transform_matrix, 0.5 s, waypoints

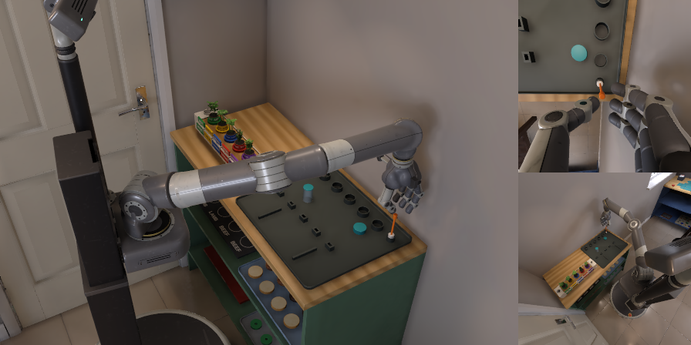R 798 -182 159, 10 2 -99, 98 16 10, 16, tips 0 -21 176, 30 19 178, 0 19 178, -30 19 178. Base. Camera -47 -1231 1309, 27 73 -62, 94 -35 0
matrix: -0.165 0.981 0.103 0.798 0.986 0.164 0.019 -0.182 0.002 0.104 -0.995 0.159; gripper: 0.016; thumb: 0.000 -0.021 0.176; index: 0.030 0.019 0.178; middle: 0.000 0.019 0.178; ring: -0.030 0.019 0.178
base: 0.000 0.000 0.000

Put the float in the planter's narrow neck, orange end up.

matrix: -0.164 0.981 0.105 0.798 0.986 0.163 0.018 -0.183 0.000 0.106 -0.994 0.141; gripper: 0.025; thumb: 0.000 -0.027 0.176; index: 0.030 0.024 0.178; middle: 0.000 0.025 0.178; ring: -0.030 0.024 0.178
